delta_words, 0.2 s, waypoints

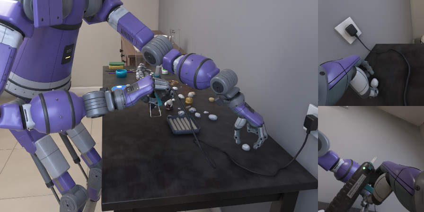R 32 318 837, 82 43 38, 51 -85 -13, 26, tips 15 18 124, 21 61 124, 4 57 124, -12 62 120. L 312 480 829, 0 100 0, -93 0 36, 41, tips 15 -19 124, 23 -75 125, 6 -75 125, -10 -41 66. Base. Camera 506, 1 39 92, 100 -3 0

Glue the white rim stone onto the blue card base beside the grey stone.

R right 0 tipaway 0 close 15t500509499i500497500m500500500r500500500 L down 13 tipaway 0 open 1t500498500i500500500m500502500r500500500 B500500500
